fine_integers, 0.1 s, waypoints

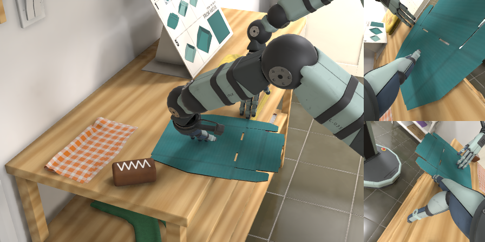R 459 -241 816, -20 -25 -95, 10 96 -27, 81, tips 12 -4 105, 23 120 81, 6 127 87, -14 121 82. L 537 89 812, -2 20 -98, -14 97 20, 24, tips 47 -88 62, 22 -120 82, 4 -128 87, -15 -122 81. Base. Camera 184 941 1502, 35 -77 -53, -91 -40 -2
45867,-24083,81591,-1914,-29246,3895,8060,1201,-372,10469,2253,12029,8136,646,12721,8681,-1432,12127,8160,53680,8941,81173,2258,-31119,-3188,2398,4691,-8753,6202,2224,-12045,8166,371,-12776,8687,-1493,-12198,8149,0,0,0

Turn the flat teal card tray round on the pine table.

43620,-22912,81216,43,-29891,4700,8060,1244,-350,10468,2257,12074,8097,655,12677,8821,-1475,12128,8215,54112,9245,81149,133,-31164,-3877,2330,4690,-8770,6206,2232,-12091,8130,473,-12598,8871,-1497,-12186,8162,12,18,4
